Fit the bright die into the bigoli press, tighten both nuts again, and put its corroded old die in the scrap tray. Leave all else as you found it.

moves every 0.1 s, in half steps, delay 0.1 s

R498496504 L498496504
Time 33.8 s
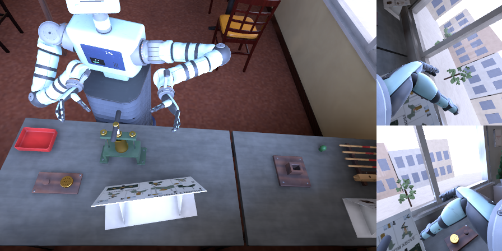C556 R415684375554540426428477434081t513490603i518589604m503590605e352721420 L500657358457483411418465546081t513510603i518411604m503411605e557653449

hold
Ri501500500
R498498501m501500500
Ri502500500m502500500
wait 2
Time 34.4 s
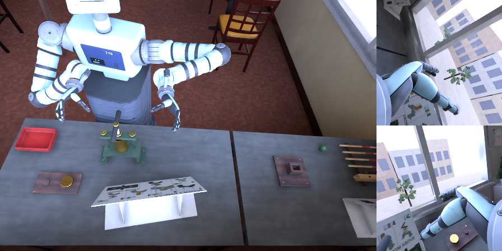C556 R415684375554540426428477434081t513490603i519589604m505590605e352721420 L500657358457483411418465546081t513510603i518411604m503411605e557653449

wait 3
R498492504 L497492502
R499480506e503490507 L498480504e500488500
R499466506e504478517 L499466506e501474502
R499456506497500500500e499462521 L499454508497500500500e498456501
R498450507e500456516 L498448507e498448501
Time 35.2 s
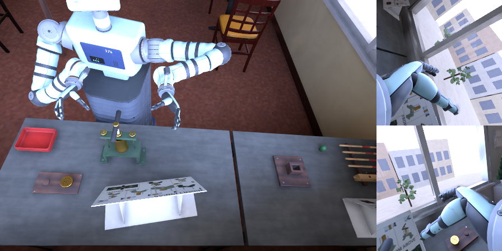C556 R415680375554540426428477434081t513490603i520589604m505590605e353718421 L500653358457483411418465546081t513510603i518411604m503411605e558651449

R497448505e502454512 L498446504e497448502
R498452501e500454510 L498452501e497450502
R497456500e499456511 L497456500e496448501
R498460501e498460514 L498460501e496446501
R497460502e498458514 L497460502e495446504
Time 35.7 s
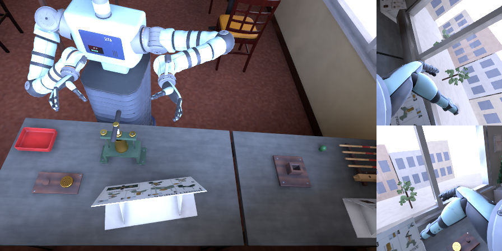C556 R415667376555540426428476434081t513490603i520589604m505590605e353706425 L500640359457482411418466546081t513510603i518411604m503411605e557637450

R498460504e497458512 L498458504e494444502
R497460502e499458511 L500458503e494444502
R497460502e499458511 L498460501e494442502
R498462501e499460511 L497462502e493442501
R498462501e499460511 L497460502e493440501
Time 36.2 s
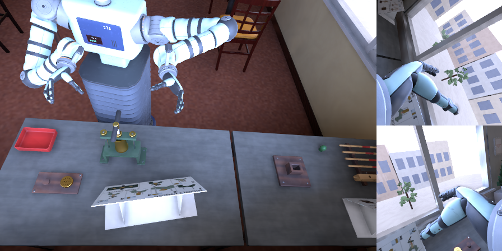C556 R415657376554539426428476435081t513490603i520589604m505590605e352694428 L501629358457482411418466546081t513510603i518411604m503411605e556622451

R497458502502500499500e499458508 L498458501e491438502
R497458502e499458508 L498458501e490434503
R498466501e497464512 L498466501503500500500e486430501
R498478501e497472515 L496478501e483430498
Le486454498
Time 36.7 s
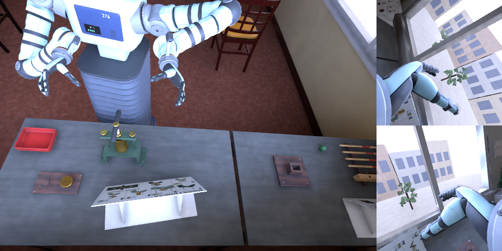C556 R415647375555540426428477434081t513490603i520589604m505590605e352683430 L500620358457482411418465546081t513510603i518411604m503411605e553605452

L497496502
hold
hold
hold
L498494504 B500501501
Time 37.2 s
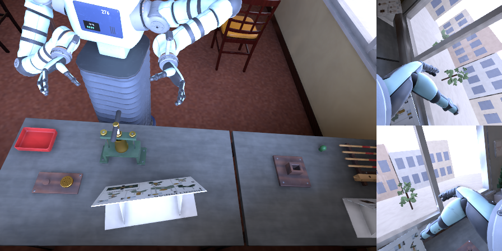C556 R415646375555540426428477434081t513490603i520589604m505590605e352682432 L500619358457483411418465546081t513510603i518411604m503411605e551599451

B500507507
B499519519
B497533532
B495544543
B494552551
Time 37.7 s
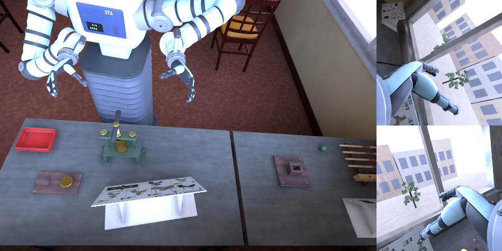C556 R422646374558539429431478432081t513490603i520589604m505590605e363682427 L508618360461483410416466543081t513510603i518411604m503411605e561599458

B494556556
B494556556
R491496505500500500500 B495553552
B496546545
B496536535
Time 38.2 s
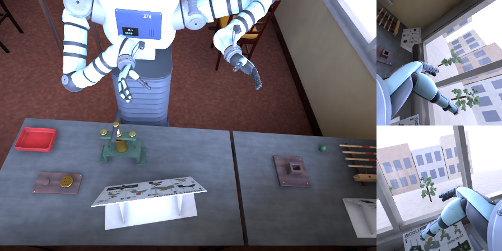C556 R483646377571540443448477418081t513490603i520589604m505590605e405682415 L570619382481483403410464524081t513510603i518411604m503411605e594599485

B498523523
B499510510
hold
hold
hold
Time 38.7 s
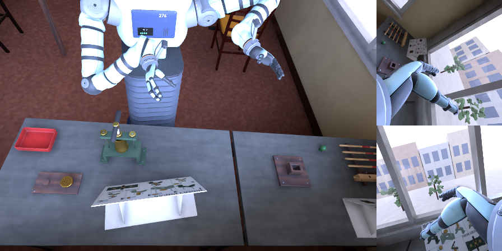C556 R501646381575540448454477414081t513490603i520589604m505590605e421682413 L588619392489483402408465517081t513510603i518411604m503411605e603597496

hold
R509496505
hold
hold
hold
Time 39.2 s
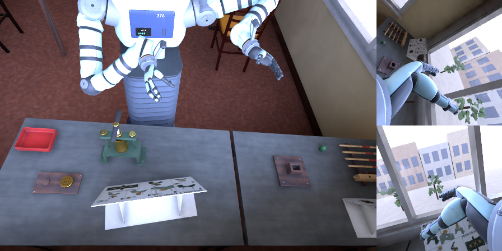C556 R500646380575540448454477414081t513490603i520589604m505590605e422682413 L587619392489483402408465517081t513510603i518411604m503411605e604599497

hold
hold
R498494501499500498500
R497486500493502495500
R491474495488504489500
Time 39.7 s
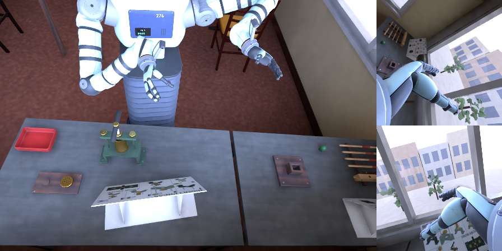C556 R499646380576540448454477414081t513490603i520589604m505590605e421682413 L586618392489483402408465517081t513510603i518411604m503411605e604599497

R484464490482506484500
R477452487475506479500e482498499
R474442490469504474500
R472432494463502470500
R471424502457498468500
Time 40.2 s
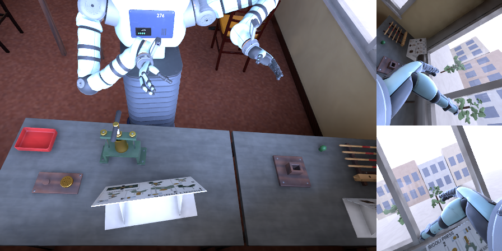C556 R496634377578516439446470422081t513490603i520589604m505590605e418682413 L586619392489483402408465517081t513510603i518411604m503411605e604599497

R473418517451494467500
R474416531448486467500e470502504
R476420547443476471500e465504507
R482430563441468478500e461502508
R491444579442460488500e458498508 L497496502
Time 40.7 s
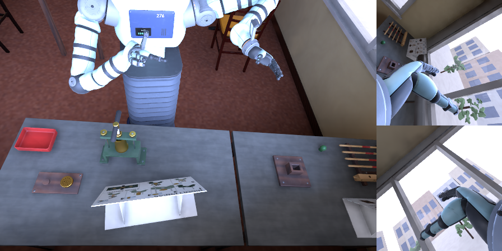C556 R489611383581467452442453434081t513490603i520589604m505590605e409682414 L586619392489483402408465517081t513510603i518411604m503411605e604599497

R502466588444454501500e456496509
R512492595450448514500e455496511
R522520595457444529500e453494512
R527552588465444546500e452492513
R529580574475450561500e450490514
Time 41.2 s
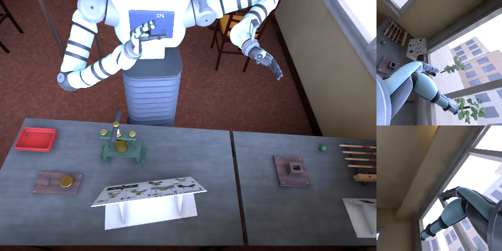C556 R492606408592462510474421444081t513490603i520589604m505590605e397681416 L586619392489483402408465517081t513510603i518411604m503411605e604600497

R524606555487460574500e453488515
R516624533498472584500e453486515
R502638506507490592500e453480512
R482646484514506594500e452476513
R461646457520524592500e454476513
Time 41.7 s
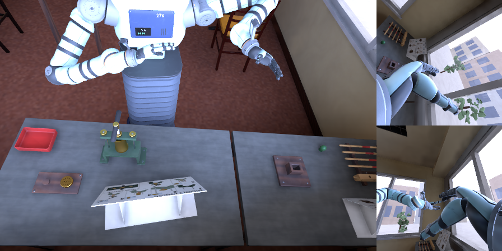C556 R498639421586529542548427451081t513490603i520589604m505590605e385678421 L586619392489483402408465517081t513510603i518411604m503411605e604599497

R440634438522540588500e459476512
R420618426518556580500e462476513
R401598418512566572500e464476513
R389576415506574562500e468476511
R380552417498578552500e472478510
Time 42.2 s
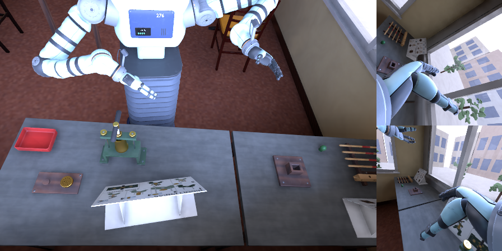C556 R479676403557579523555485418081t513490603i520589604m505590605e373673426 L586619392489483402408465517081t513510603i518411604m503411605e604599497

R376530422491578543500e475480510
R378508431485576535500e476480509
R383492443480570529500e482482509
R393480452475562523500e482484509
R404470464474556518500e485488507
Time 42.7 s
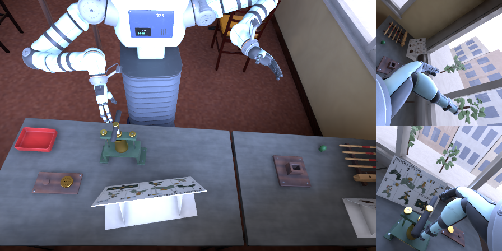C556 R445684381527595486491488401081t513490603i520589604m505590605e366667430 L586619392489483402408465517081t513510603i518411604m503411605e604599497

R418466474473548514500e491492505
R431466481474538513500e491492505
R447472488479530509500e494494505
R464476493485522507500e496496501
R478484497491512505500
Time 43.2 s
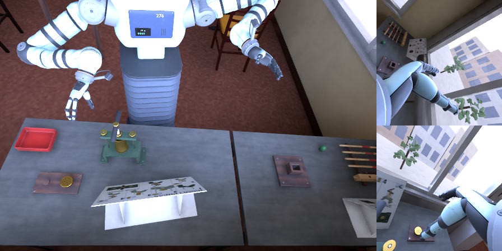C556 R423676372504590457455463419081t513490603i520589604m505590605e362664432 L586619392489483402408465517081t513510603i518411604m503411605e604599497

R490492500494506502500
hold
R500496503
hold
hold
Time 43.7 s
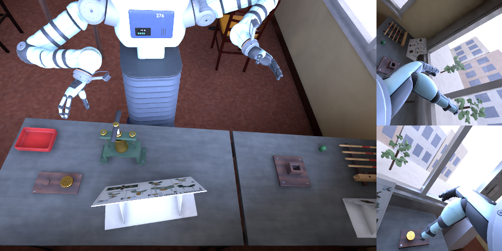C556 R419674372499588453451458423081t513490603i520589604m505590605e362664432 L586619392489483402408465517081t513510603i518411604m503411605e604599497

hold
hold
R500494503
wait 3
R505512503507502499500t500505501i500492501m500494500
R511528504516506498500t500511501i500486501m500489500
